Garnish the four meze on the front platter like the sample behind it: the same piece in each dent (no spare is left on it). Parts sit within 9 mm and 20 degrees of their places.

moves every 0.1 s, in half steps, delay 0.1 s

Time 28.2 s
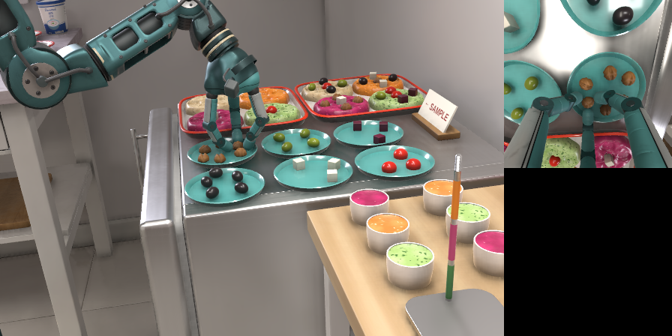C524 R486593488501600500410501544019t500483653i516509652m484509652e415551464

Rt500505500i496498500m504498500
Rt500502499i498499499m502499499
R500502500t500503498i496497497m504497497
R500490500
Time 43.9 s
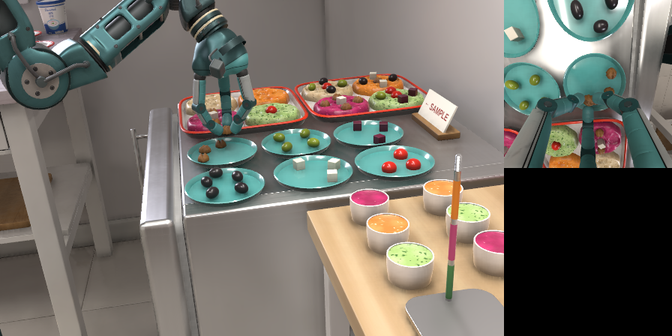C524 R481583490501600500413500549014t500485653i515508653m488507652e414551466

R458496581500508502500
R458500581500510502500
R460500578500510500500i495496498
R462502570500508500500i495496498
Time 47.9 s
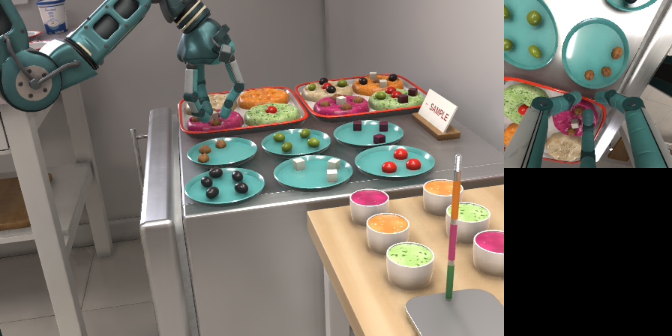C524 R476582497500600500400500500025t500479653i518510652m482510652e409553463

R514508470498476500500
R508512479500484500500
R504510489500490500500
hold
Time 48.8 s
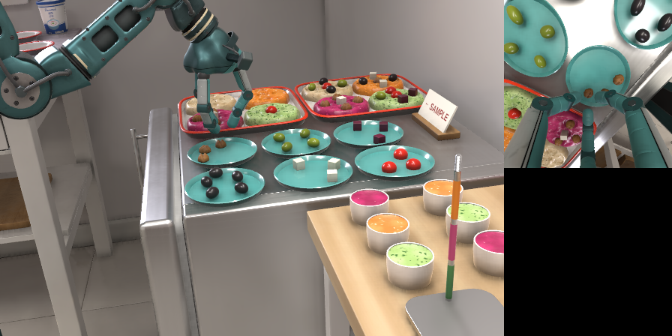C524 R479584491500600500401500484025t500479653i518510652m482510652e408553460

R498538502
R498532500
R501518496
R505508493
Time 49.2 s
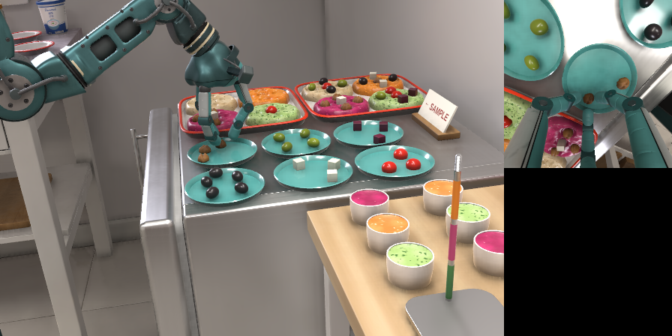C524 R479591491500600500401500484025t500479653i518510652m482510652e406554459

R510502490
R511500488
R505500493
R497504504
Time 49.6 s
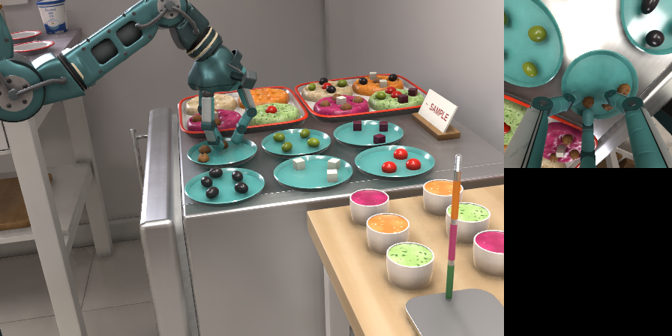C524 R481592489500600500401500484025t500479653i518510652m482510652e407554458

R495506507
R495506505
R500504502
hold
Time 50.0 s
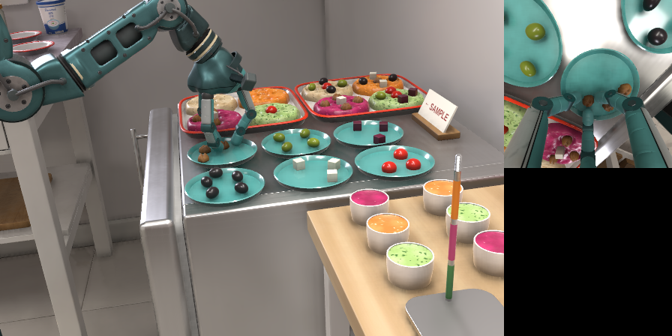C524 R480593490500600500401500484025t500479653i518510652m482510652e406554458

hold
Rt500499500
hold
Rt500505500i496498500m504498500
hold
Rt500505500i496498500m504498500
Rt500505500i496498500m504498500
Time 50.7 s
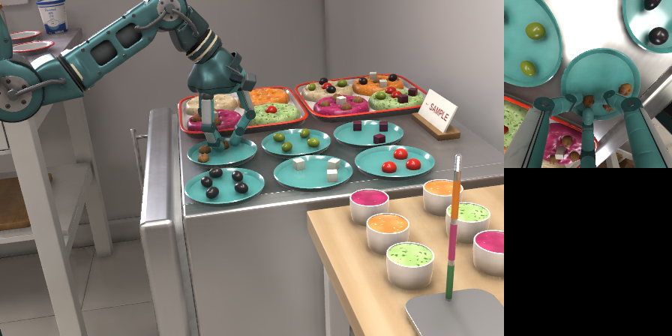C524 R480593490500600500401500484018t500484653i515509652m485509652e406554458

Rt500501500i499500500m501499500
Rt500503498i496498498m504497498
R498496500
R498482500
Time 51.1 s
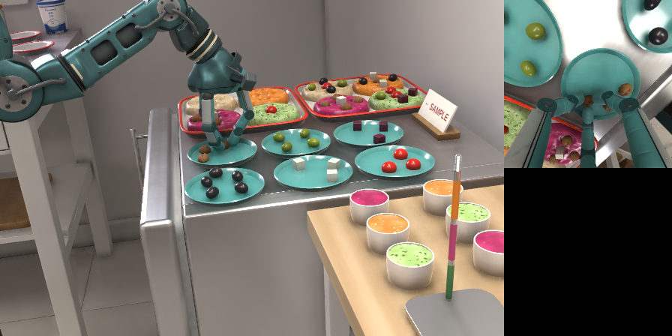C524 R480592490500600500401500484015t500485652i514508652m486508653e406554458

R503466507
R506460520
R513464539
R518472563
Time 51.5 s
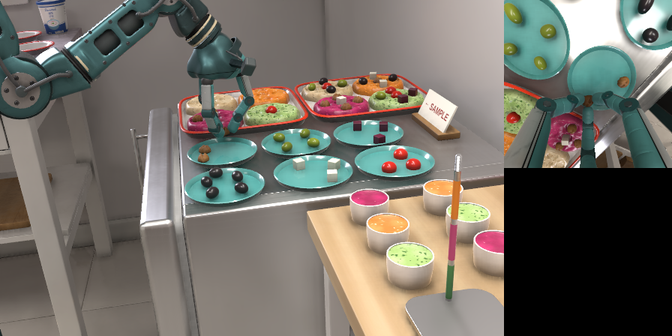C524 R481585494501600500401501484015t500485652i514508652m486508652e410553461

R523480578500502502500
R525488589
R527494593
R527498593500502498500
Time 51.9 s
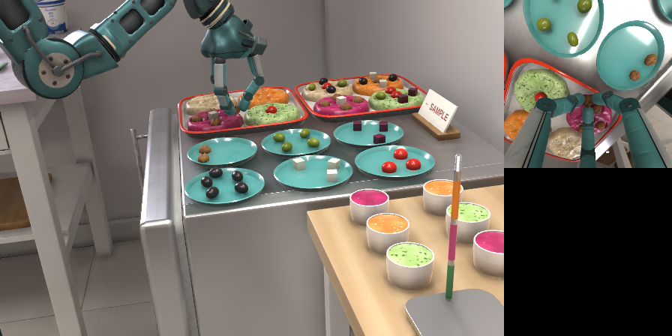C524 R486582512499600499401499485015t500485652i514508652m486508652e420548472

R527498593
R527500591
R529500591
R527500593
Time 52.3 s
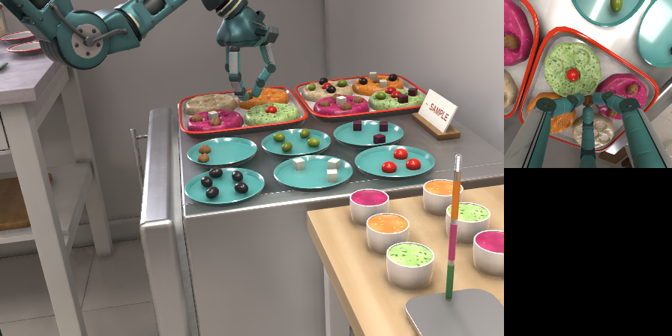C524 R492582532500600499401500486015t500485652i514508652m486508652e428540485

R525500589502502500500
R523502582
R520502565
R513502545500500498500
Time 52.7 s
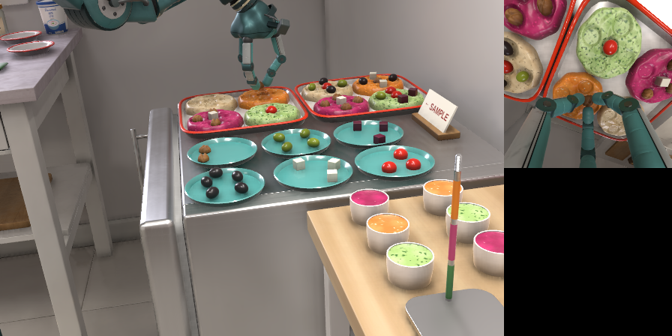C524 R497582549499600500401499486015t500485652i514508652m486508652e435527498

R508502524
hold
hold
hold
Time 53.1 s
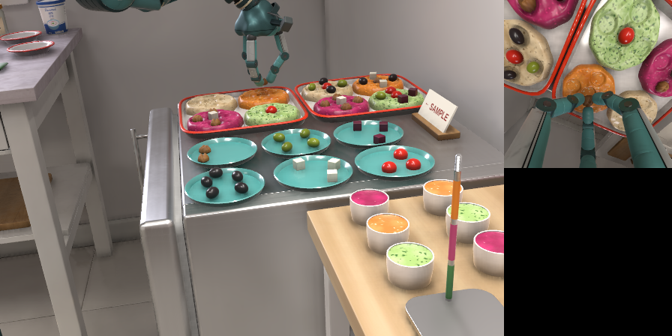C524 R498583552500600500401500487015t500485652i514508652m486508652e436524501

R500500500
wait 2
R498514500
R496528497
R496528497
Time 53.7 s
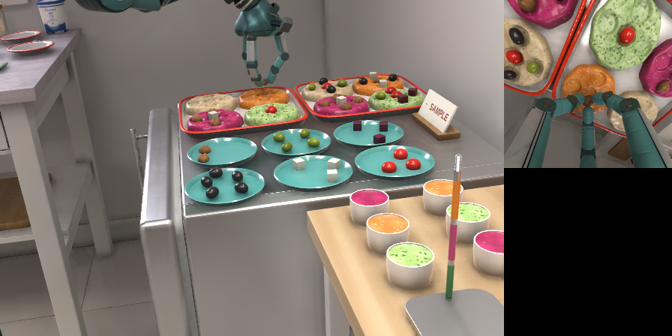C524 R498585552500600500401500487015t500485652i514508652m486508652e436524501

R500518500
R502508500
hold
R500500498
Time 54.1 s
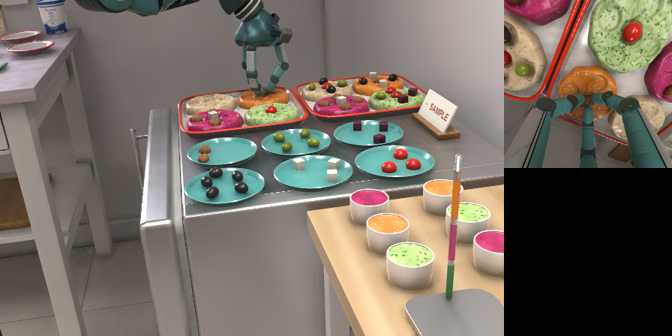C524 R498588552500600500401500487015t500485652i514508652m486508652e436524501

hold
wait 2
R500502500t500501500i498499499m502499499
Rt500501500i499500500m501500500
Rt500499500i501500500m499501500
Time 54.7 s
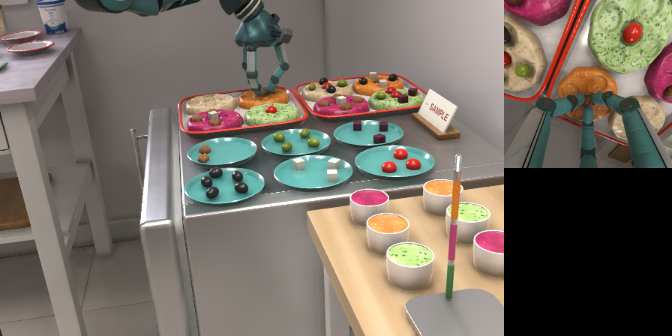C524 R498588552500600500401500487016t500484652i515508652m486508653e436524501

R500498500t500498500i502501500m498501500
R500484500t500497500i502501500m498501500
R498470498t500497500i503502500m497502500
R494472487500504500500t500497500i502501500
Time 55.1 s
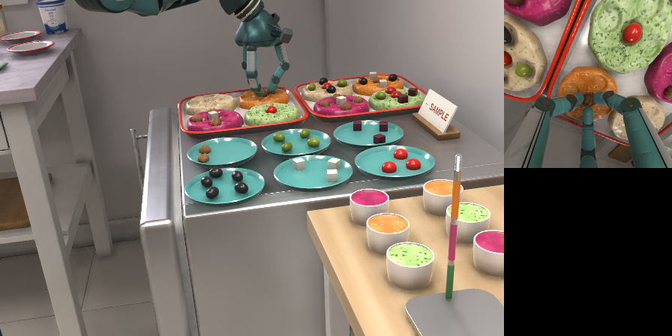C524 R498586552500600500401500487020t500482653i516509653m484509653e436525500

R488482469500510500500
R478490447500516500500
R472494427500522502500
R466496412500528502500
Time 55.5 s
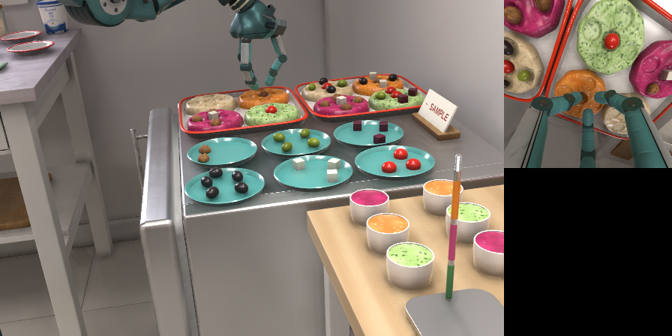C524 R494582544501600500400501495025t500480653i518510653m482510653e431534493

R464496405500530500500
R462500403500530500500
R462500401498530502500
R462500401498530502500
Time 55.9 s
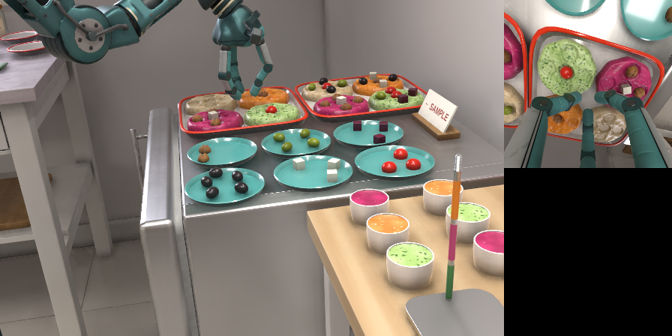C524 R487582524501600501401500517025t500479653i518510653m482510653e423544481

R464502403498530502500
R462502403500530502500
R464502405500530500500
R464504411498526500500
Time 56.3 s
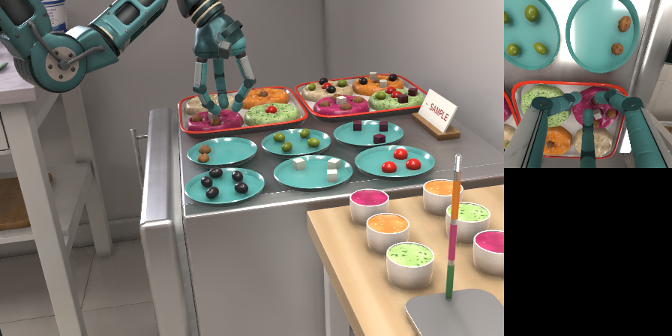C524 R479582503500600501407500538025t500479653i518510653m482510653e414550469

R469506420498524502500
R479510443498518502500
R487512463498512502500
R493508482
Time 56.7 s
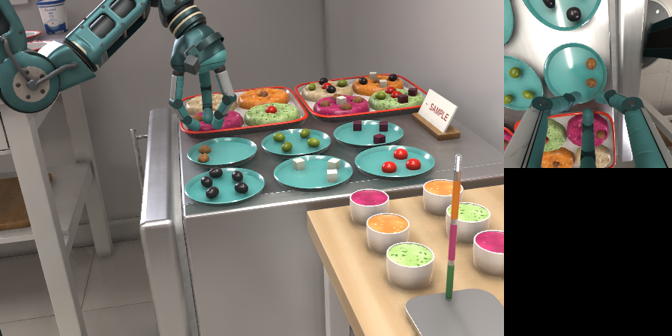C524 R473584488500600500414500552025t500479653i518510653m482510653e408553462

R499504494500502500500
R500500500
R500500500
R500502500
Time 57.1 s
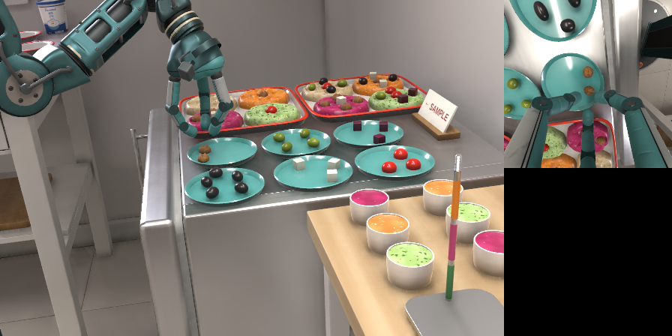C524 R472584487500600500415500553025t500479653i518510653m482510653e408553462

R502520500
R504536501
R502534500
R502524500
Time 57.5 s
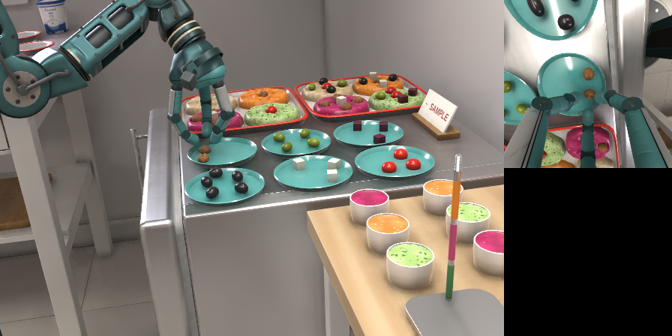C524 R473590487500600500415500553025t500479653i518510653m482510653e407554461

R509512506
R513504507
R507502504
R496506497
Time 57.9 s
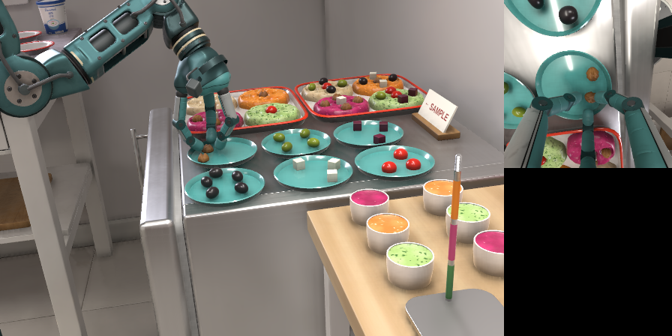C524 R474592488500600500415500553025t500479653i518510652m482510653e408553462

R493508496
hold
R498502500
R500502500
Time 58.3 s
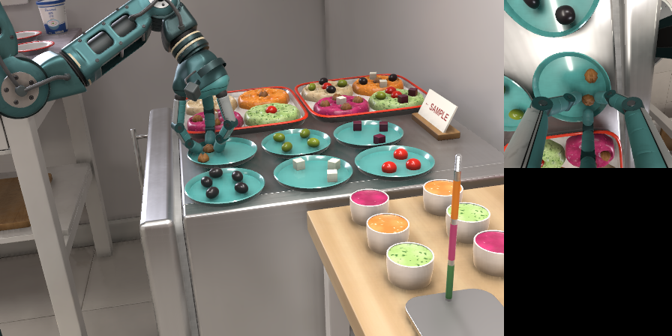C524 R473593488500600500415500553025t500480653i518510652m482510653e406554461

hold
R500502500
Rt500503500i498499500m503499500
Rt500505500i496498500m504497500
Rt500505500
Rt500505500i496497500m505497500
Rt500505500i496497500m505497500
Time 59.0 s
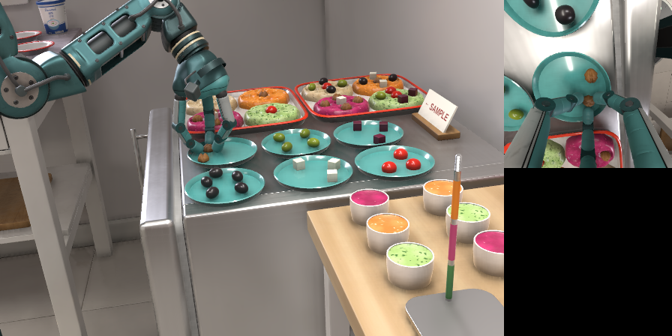C524 R473593488500600500415500553017t500484653i515509653m486508653e406554461

Rt500501499i499499499m501499499
Rt500503498i495497497m504497497
hold
R500500500
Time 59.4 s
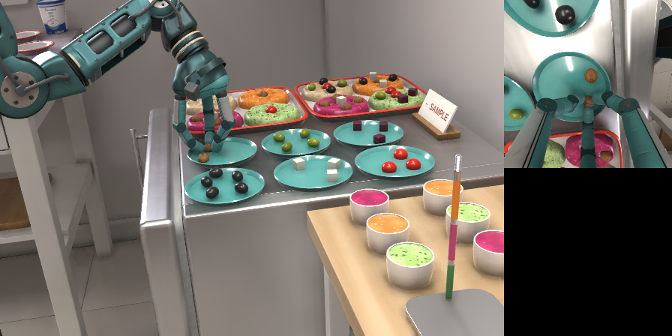C524 R473593488500600500415500553015t500485652i514508652m487508652e406554461

R500488500i496498498
R500472502500498500500
R504462513500494500500
R508460530500490500500
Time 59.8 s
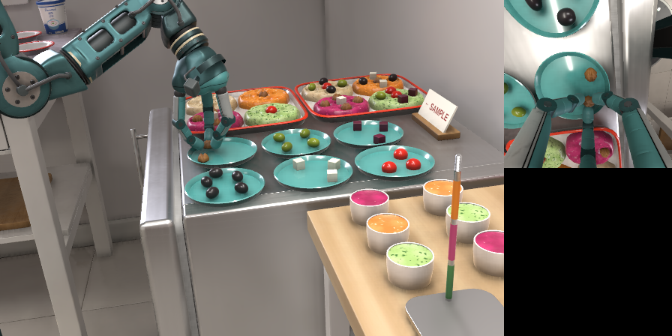C524 R473589488500600500415500552014t500485652i514508652m487508652e408553462

R514466554500482500500
R520476573500474500500
R524486586500468500500
R525494591500466500500
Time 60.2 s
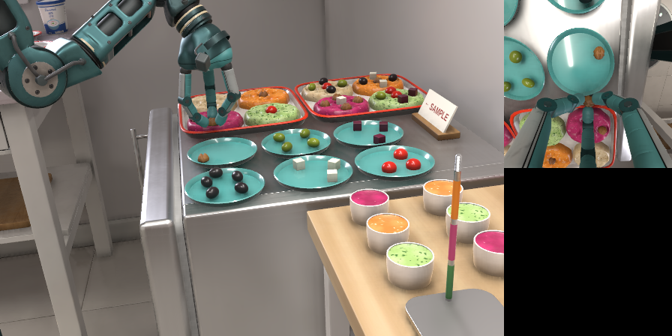C524 R477583500500600500408500539014t500485652i514508652m487508652e414550470

R521500588500466500500
R519502579502470500500
R515500558502478500500
R511500537502486498500
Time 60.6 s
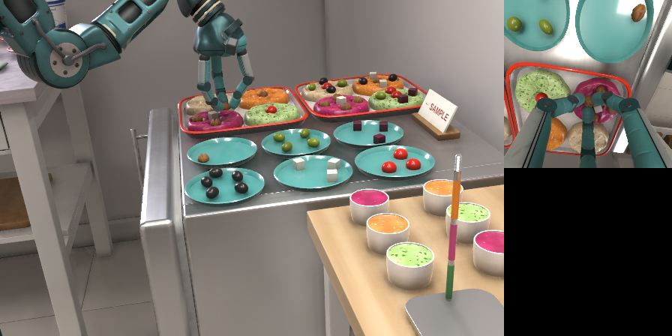C524 R481583518500600500401500517014t500485652i514508652m487508652e420546478

R505500517
R499500504500498500500
hold
hold
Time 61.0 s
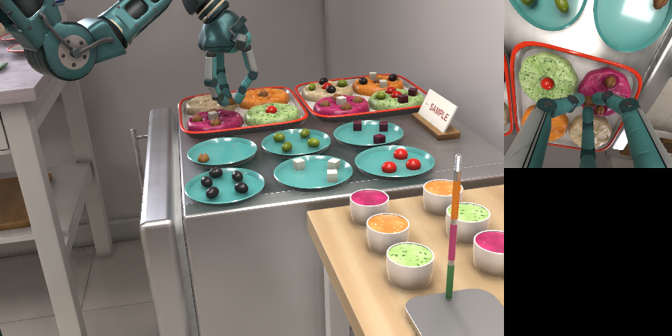C524 R482582521500600500401500512014t500485652i514508652m487508652e420546479

R500516500
R500528498
R500528498
R500518500
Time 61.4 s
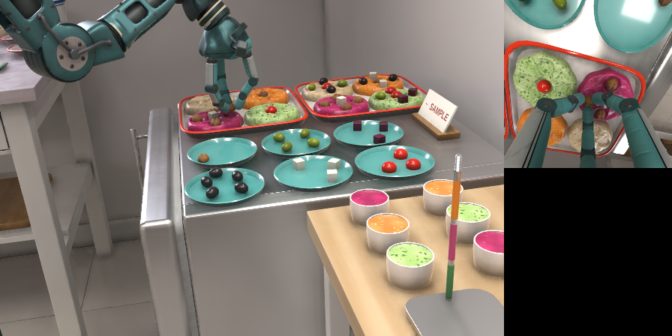C524 R482587521500600499401500512014t500485652i514508652m487508652e420546478

R500508500
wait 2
R500500500
Ri497498499m503498499
R500502500t500501500i499499500m501499500
